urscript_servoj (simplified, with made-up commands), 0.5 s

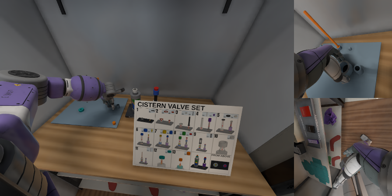R joints -22 30 -10 104 -100 42 -117, 140 -107 677, 11 99 -13, 17 -14 -97, 96, tips 15 -12 123, 21 106 124, 4 106 125, -13 107 122. L joints 106 78 -109 87 48 -66 106, 443 578 854, 0 0 -100, -22 -98 0, 58, tips 15 -10 124, 23 -83 125, 6 -84 125, -10 -40 66. Torso joints 443. Base. Head 35 37. Camera 153 50 1340, 65 45 -61, 57 -82 0
right: servoj([-0.3777, 0.5247, -0.1693, 1.8075, -1.7466, 0.7340, -2.0348])
right: rq_move(0)
right: set_thumb([0.015, -0.012, 0.123])
right: set_index([0.021, 0.106, 0.124])
right: set_middle([0.004, 0.106, 0.125])
right: set_ring([-0.013, 0.107, 0.122])
left: servoj([1.8523, 1.3667, -1.9098, 1.5258, 0.8436, -1.1562, 1.8414])
left: rq_move(100)
left: set_thumb([0.015, -0.010, 0.124])
left: set_index([0.023, -0.083, 0.125])
left: set_middle([0.006, -0.084, 0.125])
left: set_ring([-0.010, -0.040, 0.066])
set_torso([0.443])
set_base([0.000, 0.000, 0.0000])
set_head([0.6099, 0.6531])

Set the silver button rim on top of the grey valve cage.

left: servoj([1.8351, 1.3568, -1.9132, 1.5137, 0.8381, -1.1398, 1.8562])
left: rq_move(125)
left: set_thumb([0.015, -0.015, 0.125])
left: set_index([0.023, -0.077, 0.126])
left: set_middle([0.006, -0.079, 0.125])
left: set_ring([-0.010, -0.040, 0.065])
set_base([0.000, 0.000, 0.0001])
